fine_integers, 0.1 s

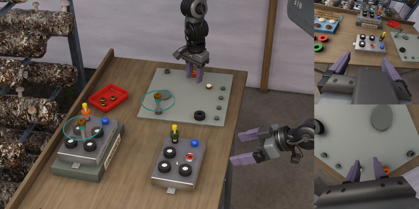R 199 -501 68, 3 -2 -100, 46 -89 3, 38. L 277 11 162, 66 -56 -50, -64 -77 0, 94. Base. Camera 798 893 1111, -24 -75 -61, -94 33 -5
19934,-50063,6772,30306,7328,414,3829,27726,1095,16171,23111,-8393,13324,9400,0,0,0

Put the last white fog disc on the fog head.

15690,-49134,5573,30529,7380,169,3829,27742,1125,16179,23116,-8391,13331,9400,-7,12,-2
